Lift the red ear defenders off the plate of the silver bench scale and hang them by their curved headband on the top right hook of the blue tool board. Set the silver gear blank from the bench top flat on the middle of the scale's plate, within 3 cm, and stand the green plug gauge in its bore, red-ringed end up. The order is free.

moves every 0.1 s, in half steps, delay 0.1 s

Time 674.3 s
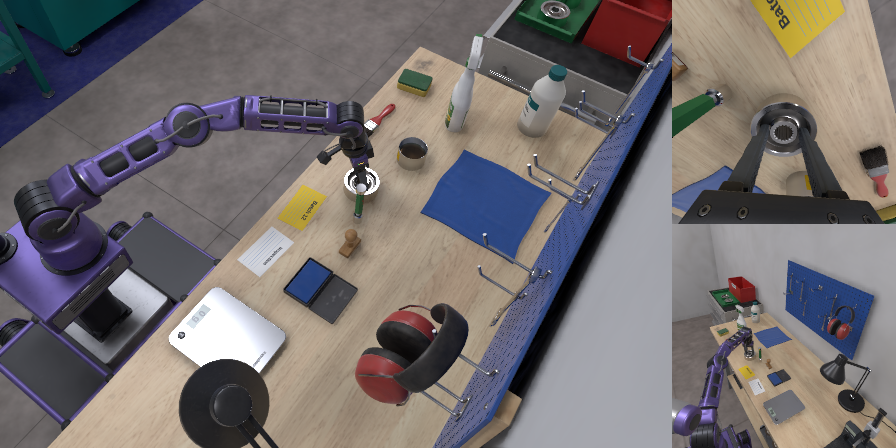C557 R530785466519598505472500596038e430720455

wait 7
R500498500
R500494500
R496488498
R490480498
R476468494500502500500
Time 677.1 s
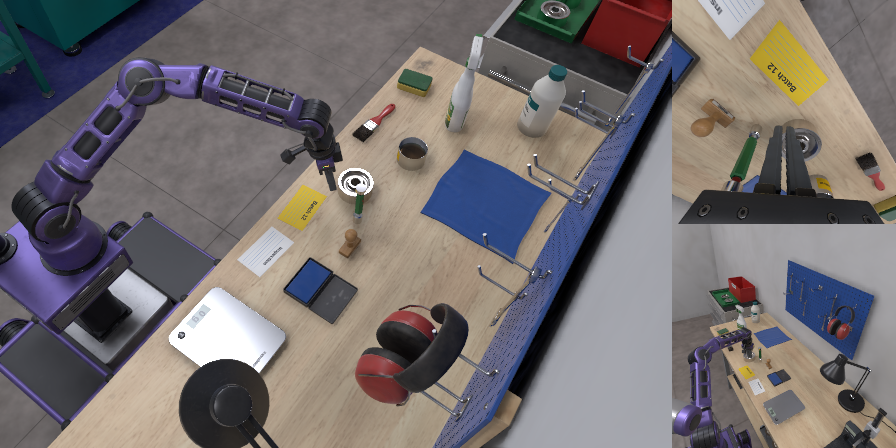C557 R511772454518598503483500599012e412696463

R558494548499486508527
R548498540500486506500
R533502529500490503500
R519500518501494502500
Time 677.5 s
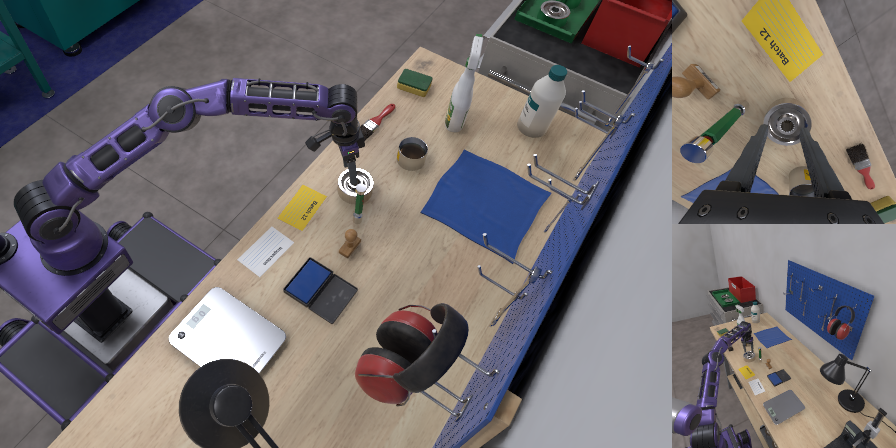C557 R522771463512599503474501597046e425709456

R509502508
hold
hold
hold
R501508502
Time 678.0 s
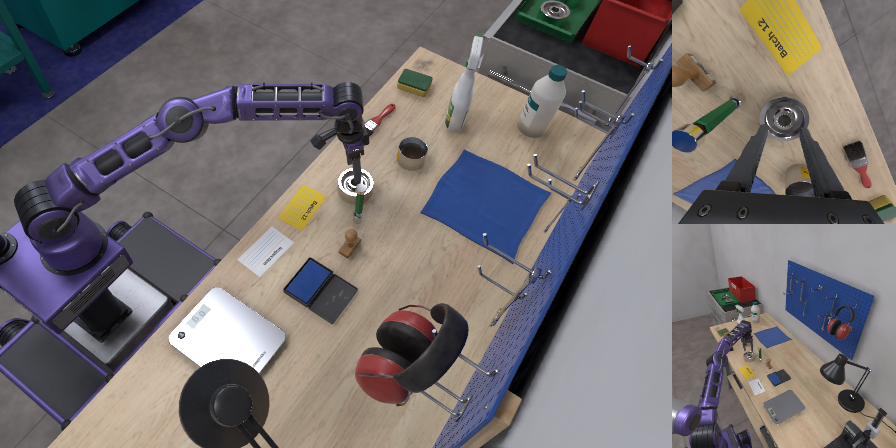C557 R524772464512599503472500596046e429714453

R504518502
R507534502500500497500
R508542503
R507542505
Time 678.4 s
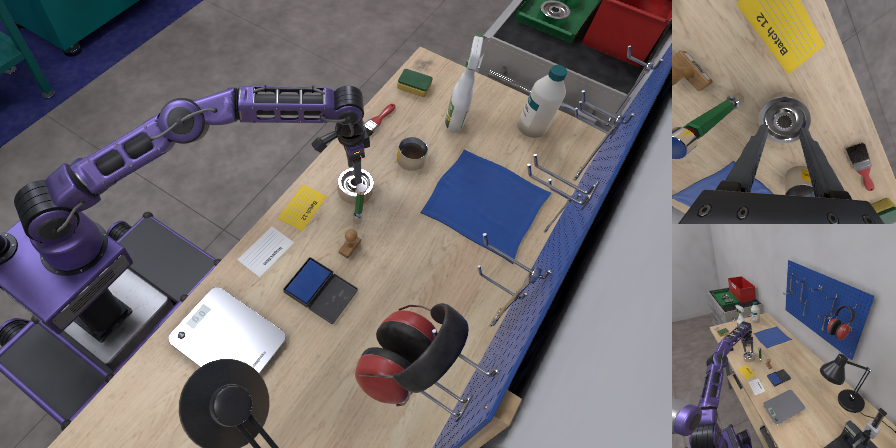C557 R524775464513599504472500596046e429715454

R506538500
R503530500
R500524500
R500516500
